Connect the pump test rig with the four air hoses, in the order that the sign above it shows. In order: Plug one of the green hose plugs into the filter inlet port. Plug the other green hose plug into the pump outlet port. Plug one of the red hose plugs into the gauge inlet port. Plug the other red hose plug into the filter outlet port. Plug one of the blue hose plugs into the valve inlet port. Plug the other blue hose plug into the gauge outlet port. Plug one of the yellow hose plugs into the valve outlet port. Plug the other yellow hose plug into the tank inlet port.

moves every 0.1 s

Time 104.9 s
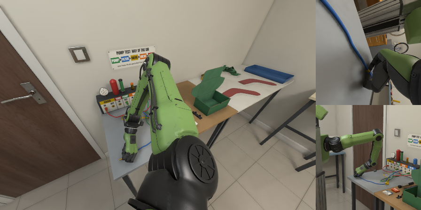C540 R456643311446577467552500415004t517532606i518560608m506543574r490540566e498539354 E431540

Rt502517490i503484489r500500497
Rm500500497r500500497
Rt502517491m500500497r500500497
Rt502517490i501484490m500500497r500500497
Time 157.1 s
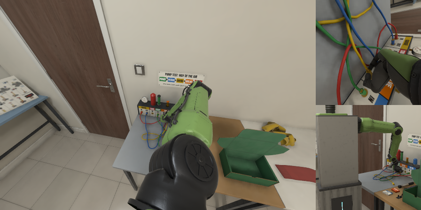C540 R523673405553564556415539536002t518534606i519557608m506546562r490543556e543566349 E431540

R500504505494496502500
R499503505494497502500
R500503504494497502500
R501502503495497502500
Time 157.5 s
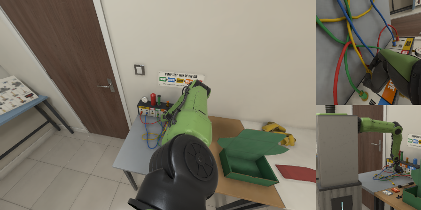C540 R522674407547571553412539527002t519534606i518557608m506546562r490543556e542565350 E431540

R501502503495497502500
R501501503494497502500
R501500503494497502500
R501500503494498502500
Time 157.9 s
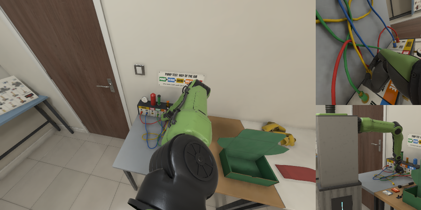C540 R522675408543576549410538519002t519535606i519557608m506546562r490543556e542565350 E431540

R502499502495498502500
R501499501497499501500
R501500501
hold
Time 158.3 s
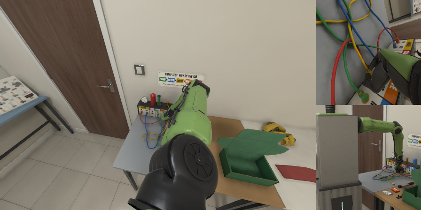C540 R522675408541579546409538516002t519535606i519557608m506546562r490543556e541565350 E431540

hold
R500499503498499502500
R501499504497497505500
R502499505497497507500
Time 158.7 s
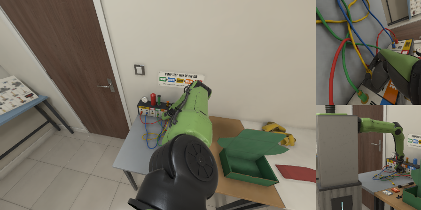C540 R523675409536582545407534512002t519535606i519557608m506546562r490543556e543566349 E431540

R502499504497497507500
R501499503497496507500
R500499502498496507500
R500500502499498507500
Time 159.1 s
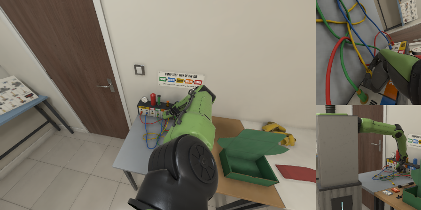C540 R522675410526586544404526507002t519535606i518557608m506546562r490543556e548570346 E431540

R501500503500500506500t501517491i504483490
R501499504501500505500t500512494i503486493m500500499r500501499
R501500505502500504500t499509496i502489495
R501500505505499499500t499511495i502488494
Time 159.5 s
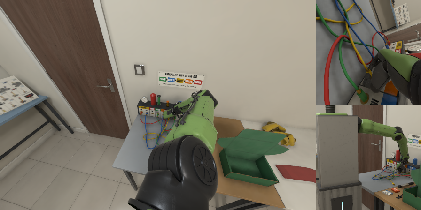C540 R522675412519587545402518507002t519534606i518557608m506545562r490544555e550574344 E431540

R502499507507498494500t500513493i503487492m500500501
R503498509505499495500t500516492i503485491r500499501
R504498511503500500500t500517490i504483489
R504498509t499519489i504481488
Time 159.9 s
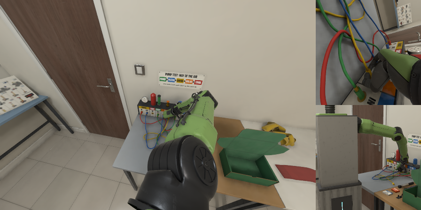C540 R523675414520584550402520506002t522534605i519557608m506546563r490543556e551575344 E431540

Rt499521488i504480487
R504498506
hold
Rt498516491i503484490
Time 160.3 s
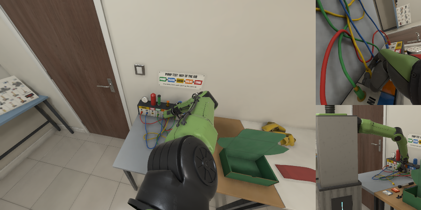C540 R523674415520584551402520506002t522535606i519557608m506546563r490543556e551575344 E431540

R502499503500500498500t499505497i501494497
R501500499499500496500t500499500i500501500
R500500496499501493500t500498500i500502500
R498500493499502490500t500497500i500503500
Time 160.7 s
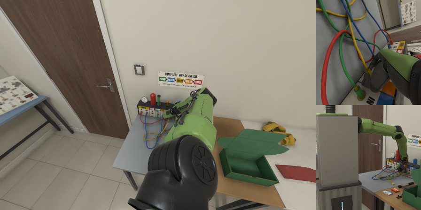C540 R523674413527582550404527507005t522533606i518560608m506546563r490543556e549572345 E431540

R497500489501502488500t500495502i500503500
R496501487502503487500t498495501i499506500m500499505r500498504
R497501489505504489500t497499500i499506500m500498507r500497506
R497501492507504492500t497501499i499506500m500498507r500498507
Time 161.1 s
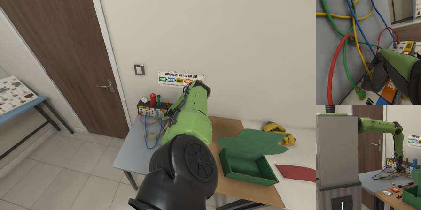C540 R523674410542574553410541514010t519529607i518563607m506544568r490540561e542565350 E431540

R498501495505503496500m500500506r500500506
R499500497t499500500i500504500m500500502r500500504
Rt499500500m500500502
Rm500500502
Rt499504500i500499501
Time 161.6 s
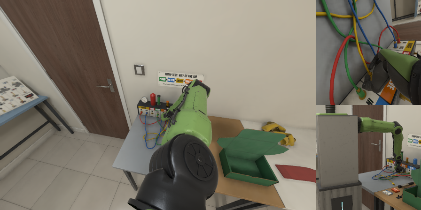C540 R523674409544572554411542517010t518529606i518565607m506543573r490540566e541565350 E431540

R498501499500500500500t500505500i500497501
R497501499501500501500i500496501m500500501
R498501499i500495500
R500500500500499501500t500501500i501495500
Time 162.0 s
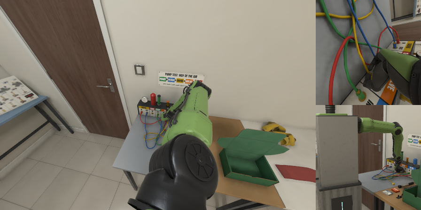C540 R522674409543572554410540518002t518534606i518560608m506543574r490540566e543566349 E431540

R501500502t500501500i501495500
R502500504500500501500t500497500i501495500
R502500505i500495500
R502499506501501501500i500495499
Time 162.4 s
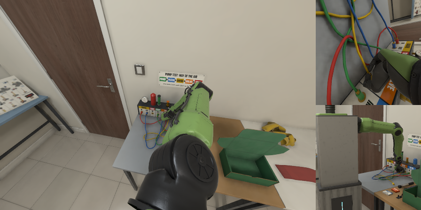C540 R522674410541573554409539516001t518532606i519554608m506543574r490540566e545567349 E431540

R504498507501501501500t500503499i500497498
R505498509501501502500t500510496i502492495m500500498r500500498
R506497512t501516493i503487492m500500497r500500497
R505497514502501502500t500517491i502485490m500500497r500500497
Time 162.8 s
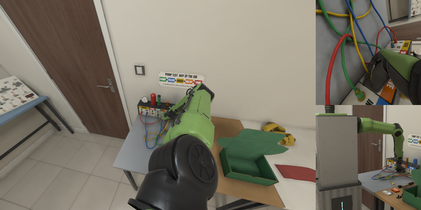C540 R523674412539574554408536516000t520534606i521554607m506543572r490540564e546568349 E431540

R505498515502501502500i502484490m500500497r500500497
R507498517502501502500m500500497r500500497
R509498518502501502500t499517491m500500497
R508499516502501502500m500500497r500501497
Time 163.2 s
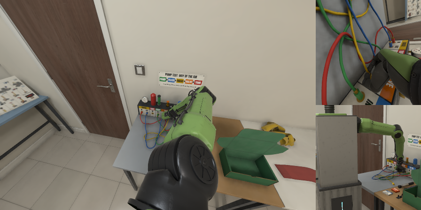C540 R522674414535576555406531515000t521534606i520553607m506543569r490540560e549571347 E431540

R508498515502502500500
R508497515m500500497r500501497
R507498511500503497500
R505499506500502495500m500500497r500501498
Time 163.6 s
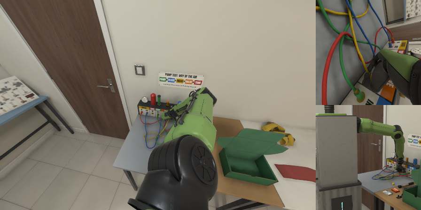C540 R522674414535576555406532515000t521534606i520553607m506543565r490541557e549571347 E431540

R504500502500502494500
R502500498500502495500
R502501497m500502499r500501500
R502500498500502498500t500518489i504483489
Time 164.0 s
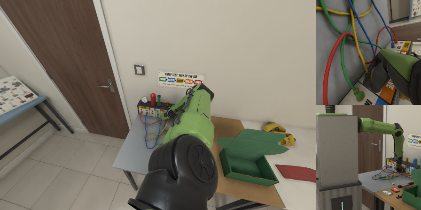C540 R522674412539573556408537515000t519534607i519553608m506544563r490542556e546568348 E431540

hold
R502500499
hold
R501500500500501500500t500513493i502489492m500500502r500499502
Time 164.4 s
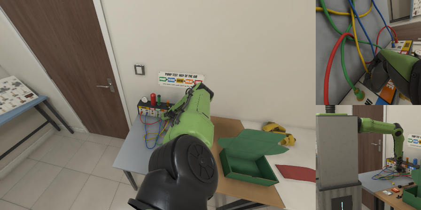C540 R523674411540573555409538516000t519535607i519553609m506545562r490543556e546568348 E431540

R499500500501501500500t499502498i500502497m500498506r500499505
R499499500503502499500t498494500i498512499m500499508r500498509
R498498499504504498500t498491501i498514500r500498507
R496496500505505498500i498514501m500500506r500499505
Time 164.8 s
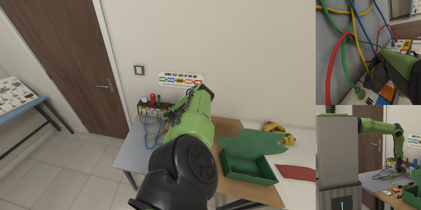C540 R522674411542571557409537520007t517530607i518560607m506544570r490541564e546568348 E431540

R494495500505506498500t500497499i498511500m500499504
R493494500506506498500i498510500
R492493500506506498500i497510500m500500501
R491491500506507499500i497510501
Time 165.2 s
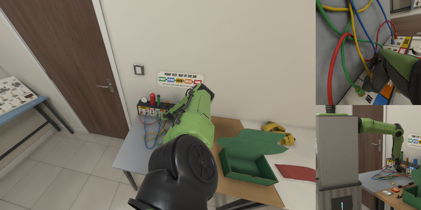C540 R523673411548565559412538529012t517527606i518564606m506543574r490540566e545568348 E431540

R491490500507507500500i497510501
R491488500508508500500i497510501
R491486499509510501500i496511501
R492484497510512501500i496510501
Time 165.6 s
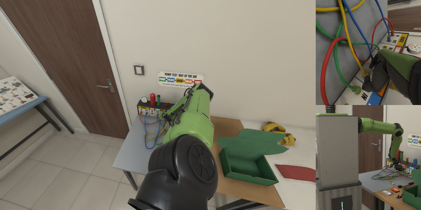C540 R521668410554559560416535542015t517527606i517571607m506543574r490540566e544567349 E431540

R499485492512514501500i498503501
R502483487514516503500i500494500
R505481481515519505500i501492500
R506481475515522508500
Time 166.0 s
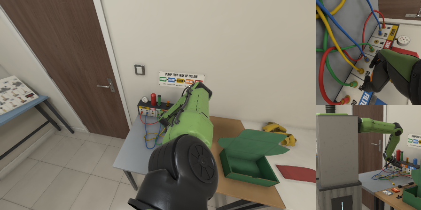C540 R522661405565550557427521565015t517527606i517570608m506543574r490540566e544567348 E431540

R505484468515524511500i501497500
R507492459511526514500
R510502452508529515500i500499500
R511512448504529515500
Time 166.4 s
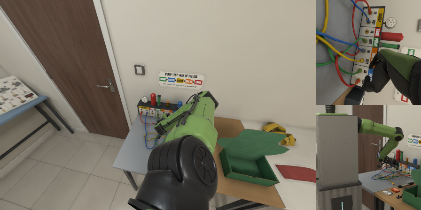C540 R526658388574556538456496590013t517527606i518567608m506543574r490540566e553578342 E431540

R511519446502529514500
R511522447500528510500
R509523450499527507500
R507519458499523504500
